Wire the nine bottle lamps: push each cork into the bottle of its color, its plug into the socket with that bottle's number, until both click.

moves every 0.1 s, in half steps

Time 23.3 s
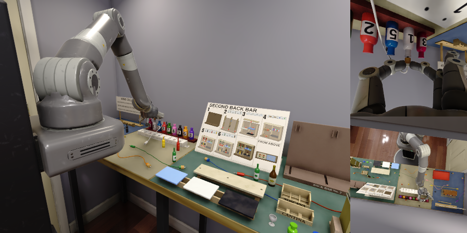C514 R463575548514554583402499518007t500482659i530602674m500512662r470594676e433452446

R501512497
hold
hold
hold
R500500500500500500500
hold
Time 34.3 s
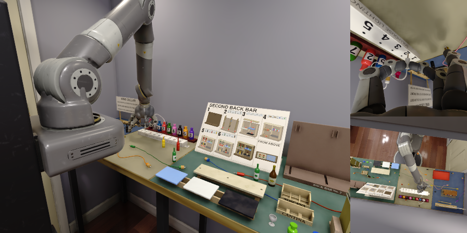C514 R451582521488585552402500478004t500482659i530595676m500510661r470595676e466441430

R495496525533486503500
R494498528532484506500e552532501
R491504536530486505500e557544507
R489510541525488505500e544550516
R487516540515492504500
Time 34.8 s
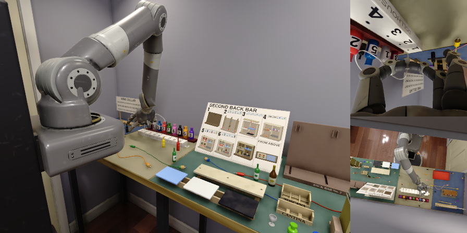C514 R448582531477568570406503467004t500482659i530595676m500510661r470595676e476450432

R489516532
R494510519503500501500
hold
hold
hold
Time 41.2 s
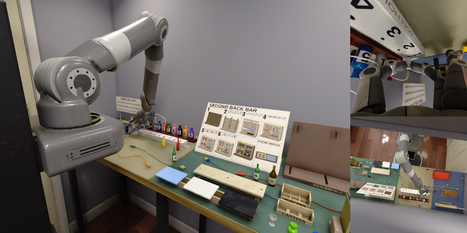C514 R447589537478578559406500466005t500484657i530600675m500513660r470600674e477458437

hold
R500518500i500498500r500496502
hold
Ri500497501m500475484
Rt500512493i500504498m500480488r500505497
R500512500t500503497i500517491m500493495r500517491
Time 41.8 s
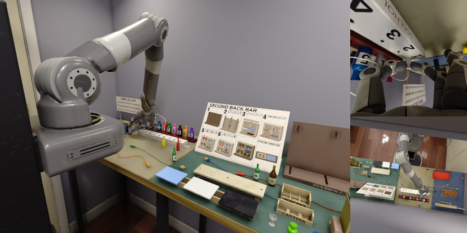C514 R447590537478578559406499466005t500484657i530597675m500513660r470595676e477459438

Rt500495501i500520488m500504500r500524485
Rt500493501i500520486m500507501r500520486
Rt500493502i500513490m500508502r500515489
Ri500509492r500509493
Rt500498500i500505496m500502500
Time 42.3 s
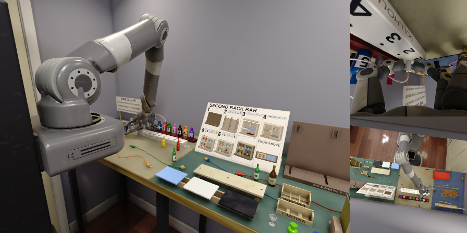C514 R447592537478578558406499466019t500478658i530622659m500521660r470624658e477459438

Rr500501499
Rm500499500r500502498
hold
R499498498t500498500m500502500
R501482497
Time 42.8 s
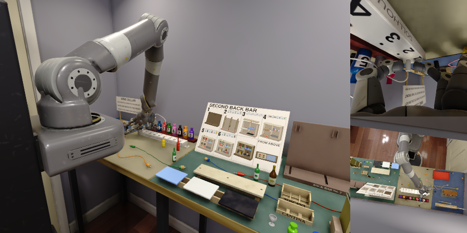C514 R447592536478578558406499466020t500477657i530625657m500521660r470622659e477459438

R502460495500502500500
R502446486498512501500
R500442478496522502500
R496458475496530502500
R497482477495536503500
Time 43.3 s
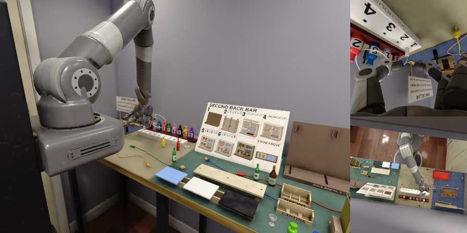C514 R447579531488579560401497484024t500476658i530625657m500523660r470622659e465445434

R497496477495538503500
R499500476496536504500
R499500476495536503500
R499502476493536504500
R495502478490536503500
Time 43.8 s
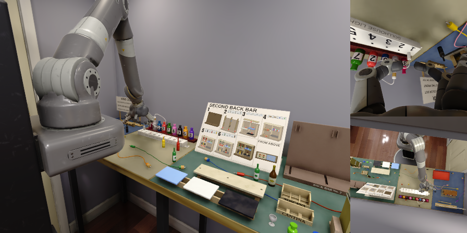C514 R447579525504582557402492519024t500475658i530625657m500523660r470622659e441438435

R498504474488536504500
R495502473485534505500
R495502473481532507500
R497502477480530510500
R499502476480528510500
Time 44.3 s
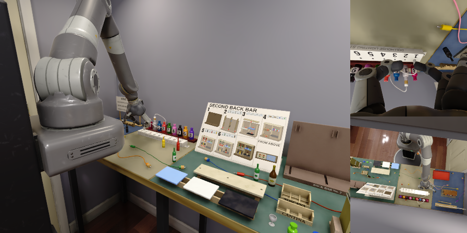C514 R446580518513590542412490547024t500475658i530625657m500523660r470622659e425437433

R499502476481528512500
R496504475480530514500
R498504474481530516500
R498504474483528515500
R498502474484528517500e506504504
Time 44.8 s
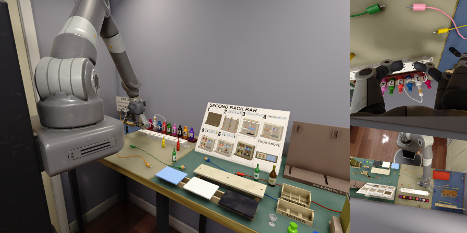C514 R445581510508597521432490573024t500475658i530625657m500523660r470622659e423437434

R498502474485528519500
R499502476488528520500
R501502475488528520500
R498502474488528521500
R496502475491528522500
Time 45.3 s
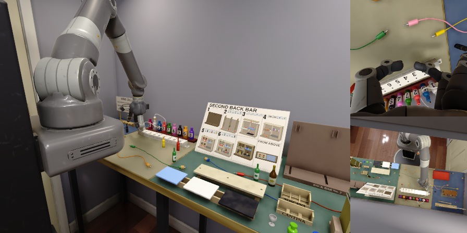C514 R444581502493599510457489590024t500475658i530625657m500523660r470622659e429438434

R500502473491530522500
R500502473493530521500
R500502473496528522500
R498502474496528524500
R500502473496528524500
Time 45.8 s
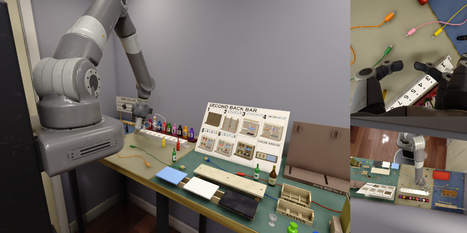C514 R444582495475596509487487598024t500475658i530625657m500523660r470622659e440436433

R499502476499528525500
R498502474501528524500e544496489
R500502473503528523500
R497502472503528523500
R497502472504528525500
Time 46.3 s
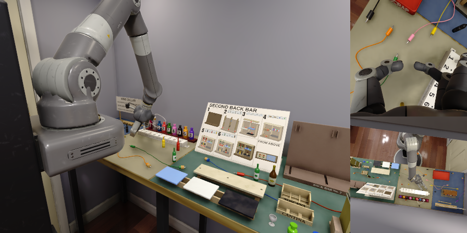C514 R442582488458588520517486598024t500475658i530625657m500523660r470622659e453435429

R500502473507528523500
R500504473509528522500
R497504472509528522500
R497506472509528522500
R498518474511528521500
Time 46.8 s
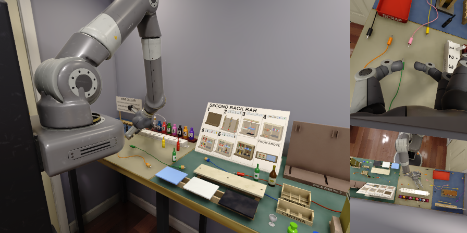C514 R442584481449576540546485588024t500475658i530625657m500523660r470622659e469437423

R499534476512526519500e565544505
R500544482508518512500
R499546494504508504500
R499530498501502502500
hold
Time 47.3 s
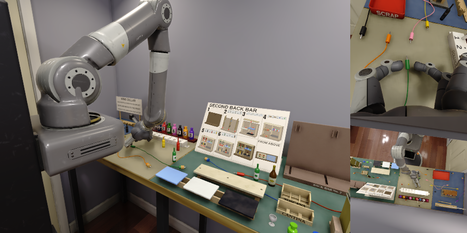C514 R442593478448570549556485581024t500475658i530625657m500523660r470622659e481447427

R502500499
hold
Rt500503500m500497500r500502498
R499508503500490500500t500506500m500495500
R500518504500480500500m500495500
